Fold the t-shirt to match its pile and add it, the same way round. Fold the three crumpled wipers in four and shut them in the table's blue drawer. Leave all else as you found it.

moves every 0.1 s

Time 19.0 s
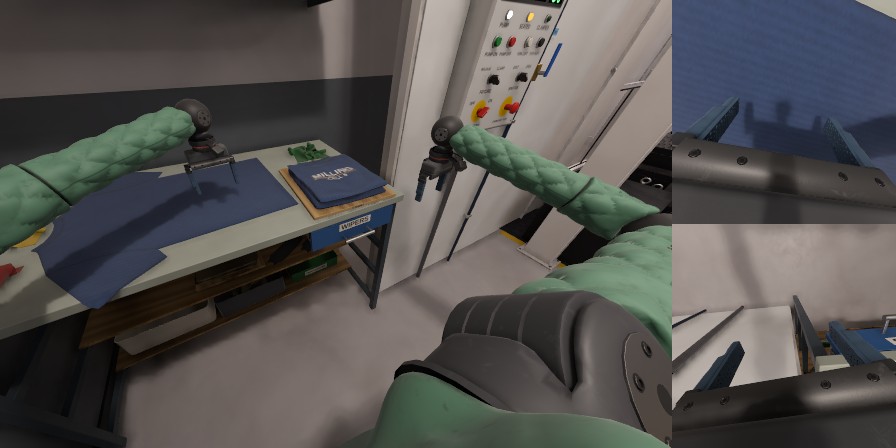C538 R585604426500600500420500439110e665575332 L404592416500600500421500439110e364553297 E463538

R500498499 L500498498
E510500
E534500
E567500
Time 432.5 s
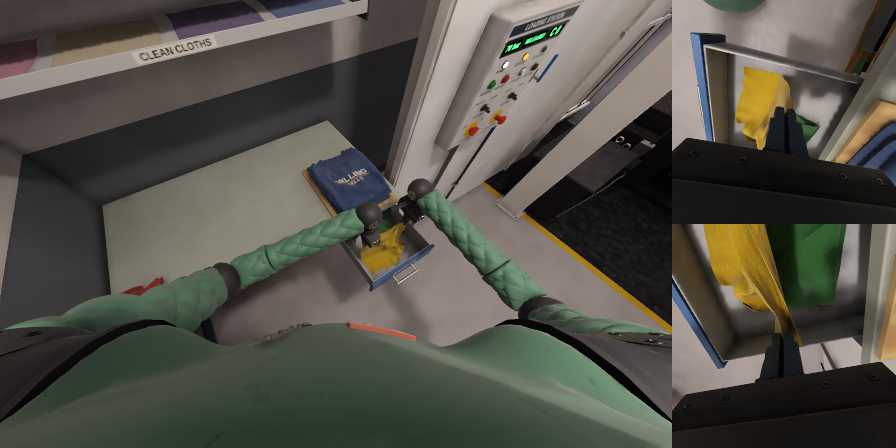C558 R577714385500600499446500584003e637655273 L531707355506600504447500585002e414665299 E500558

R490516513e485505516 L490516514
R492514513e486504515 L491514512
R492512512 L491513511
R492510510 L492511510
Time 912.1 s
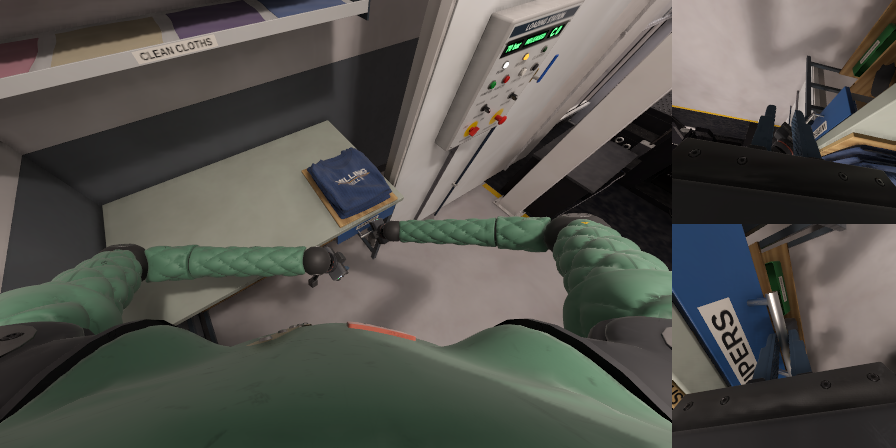C558 R544741389470583547545556430014e648619314 L510705330542587527446500584022e364637301 E500558

hold
hold
R499498500
R498498501
hold
R498498501
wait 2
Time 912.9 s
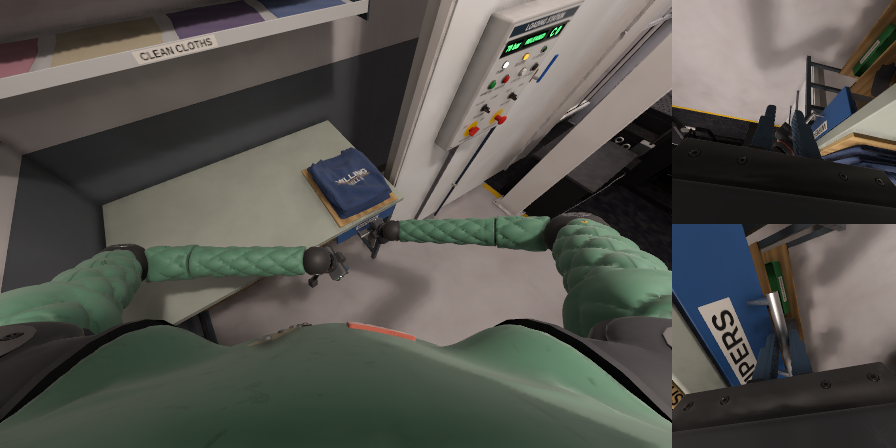C558 R543741390471583547545555430015e648619315 L510705330542587527446500584022e364637301 E500558

R499498500501500500506 L499499499500500500503
R500498498501500500512 L499499499500500500505
hold
R501497496 L500498498500500500503
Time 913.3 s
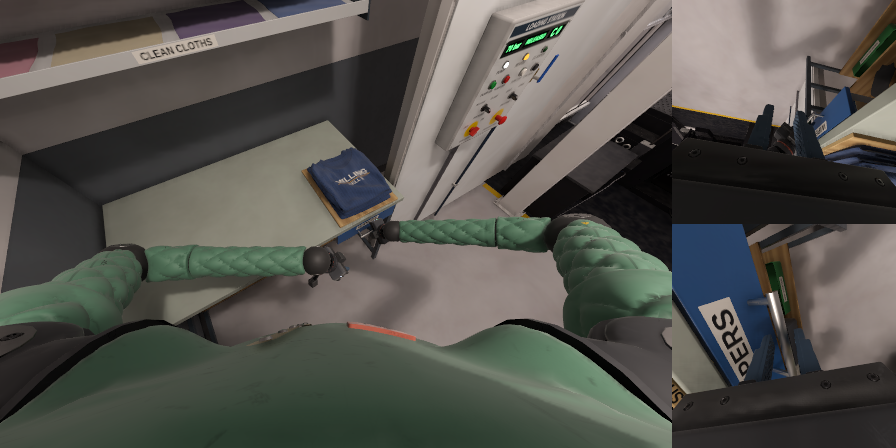C558 R544741389471583547545556430027e648619314 L510705330542587527446500584030e364637301 E500558

R502493495
R503489493 L500498498
R504485492 L500498497
R505483490500500500503e509489500 L500498497500500500505
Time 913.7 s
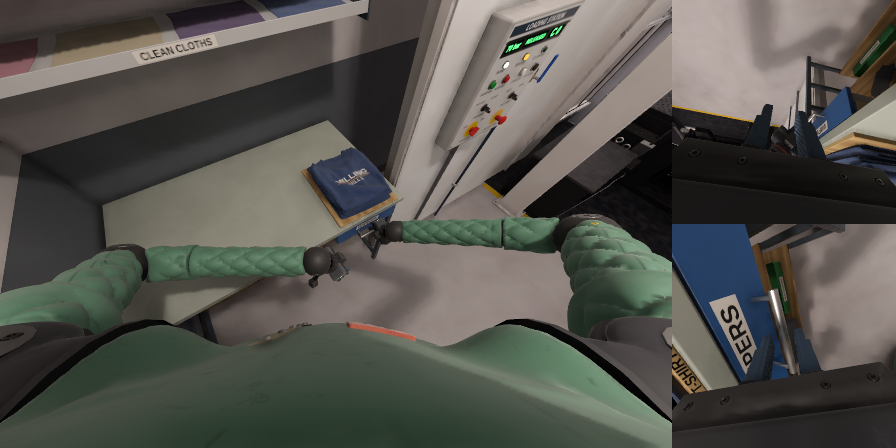C558 R545737387471583547545556430027e651617313 L511704329542587527446500584035e364638301 E500558

R506480488e511487499 L500498497
R507479487500500500513e511487498 L500498498500500500507
R507482489499500500500 L500497497
R506486491498500499510 L501497496500500500508
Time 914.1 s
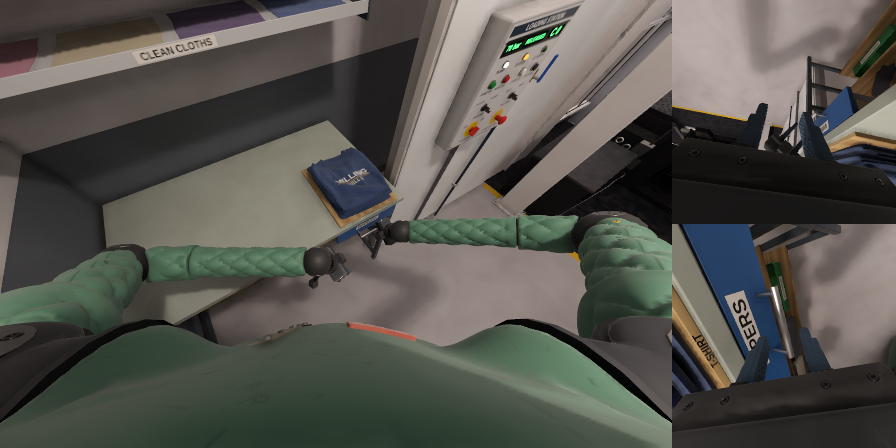C558 R548730382471583547544555429049e657612311 L511704329542587527446500584050e364638301 E500558

R509486489497500498500 L501497495499500501500
R513482485497500498510 L502496494499500501508
R517478481497500498500 L503495492
R518477480497500498510 L504494490500500501507
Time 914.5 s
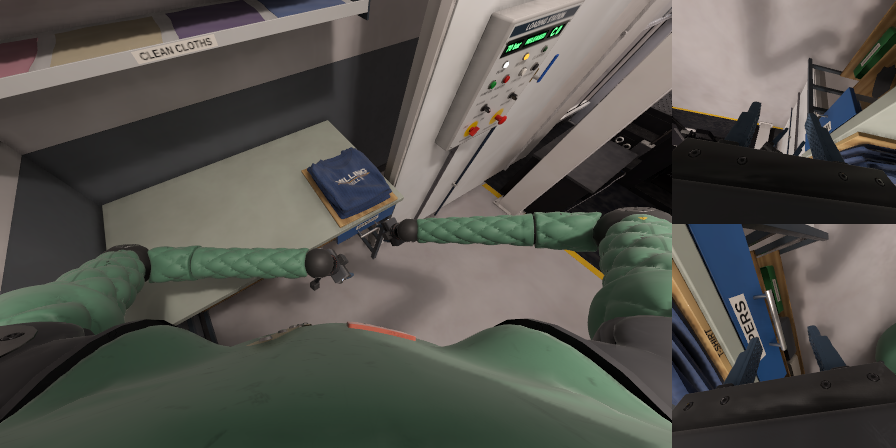C558 R555722376473586543546551427069e663605308 L512702326541588526446500584065e365639301 E500558

R519477481497500498500 L504494490499500502500
R518479482496500498507 L504494490499500502508
R517482484496500498500 L504494490
R517483486497500498507 L504494489499500501507e507500507
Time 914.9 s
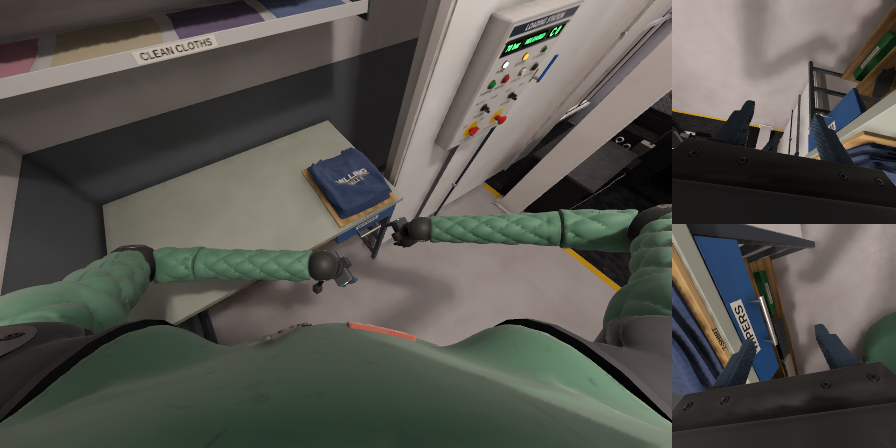C558 R562714370476589539547546425084e670596304 L514700323539589525446500584080e367640302 E500558

R519484485497500498500 L504494489499500502500e508500508
R522483485497500498506 L504493490499500502508
R522482486497500498500 L505493490
R523483486496500498507 L504494490499500501507
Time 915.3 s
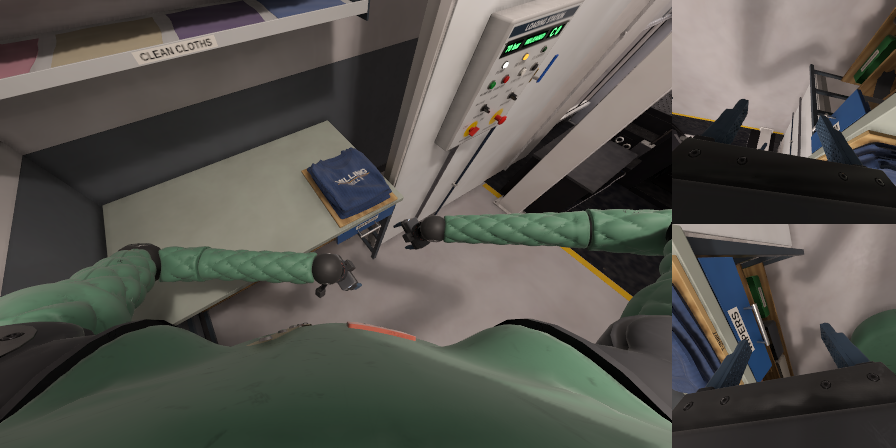C558 R570709364478591536548542423090e676588298 L516698319537590524446500584088e370641304 E500558

R521484487497500498500 L503495490
R520486489497500498507 L503495492499500501508
R517487491497500498500 L503495493499500501500
R515490492497500498506 L502496495499500502507
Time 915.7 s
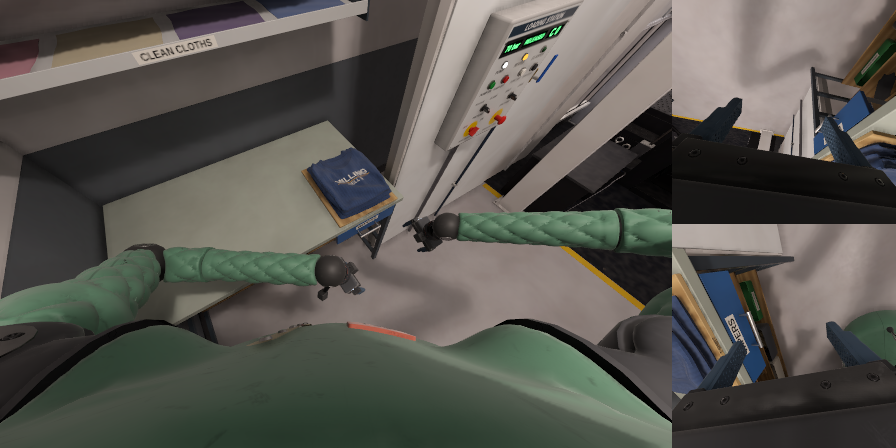C558 R580703360481593531549537421110e681581293 L518697316535591522446500584110e372643305 E500558

R510493493 L501497496
R507494495498500499500 L500498497
L499499497
L499499498
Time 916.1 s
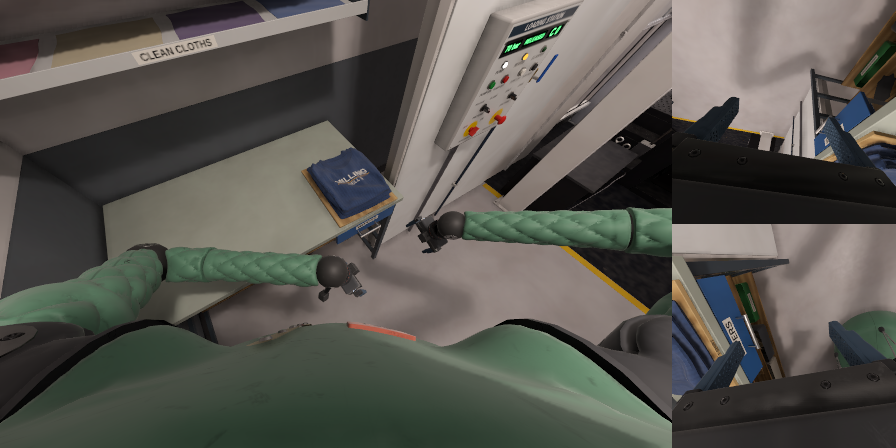C558 R582701359481594529550534420110e683578291 L518696315534591522446500584110e373643305 E500558

hold
hold
hold
hold
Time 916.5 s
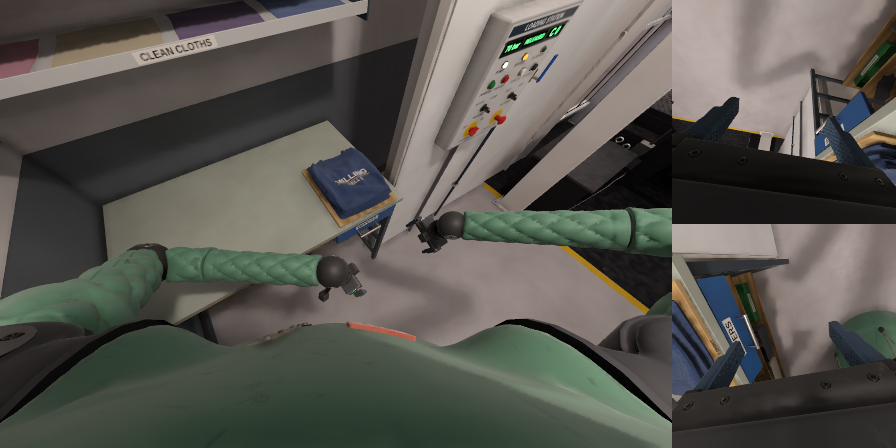C558 R582701359482594529550534420110e683578291 L518696315534591522446500584110e374643305 E500558

hold
hold
hold
hold
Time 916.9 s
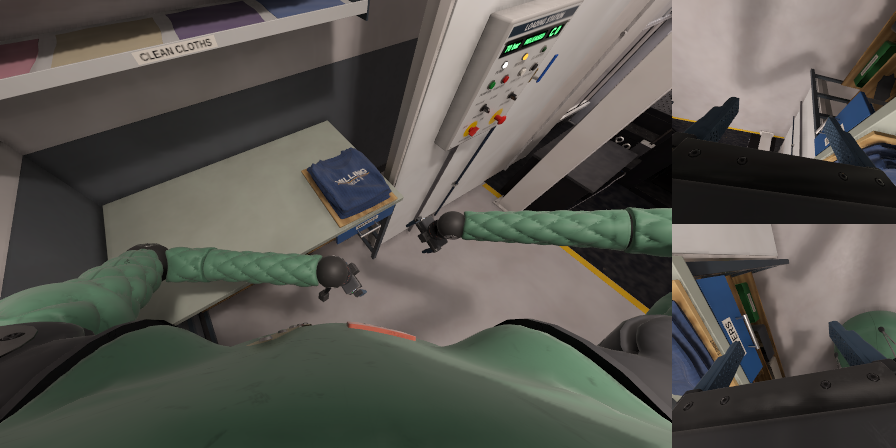C558 R582701359482594529550534420110e683578291 L518696315534591522446500584110e374643305 E500558

done
